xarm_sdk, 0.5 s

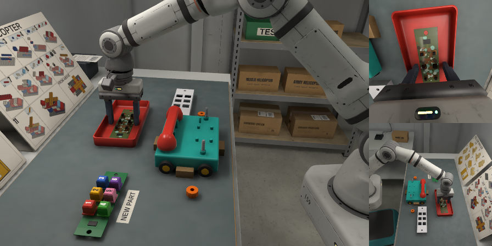R 636 -279 30, 0 0 -100, 99 -16 0, 62. Camera 547 510 464, -9 -86 -49, -100 10 2
arm.set_servo_cartesian([636.4, -279.2, 29.6, -180.0, -0.2, 80.8])
arm.set_gripper_position(480)

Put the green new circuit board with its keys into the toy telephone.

arm.set_servo_cartesian([640.6, -220.1, 85.3, -179.5, -0.2, 80.3])
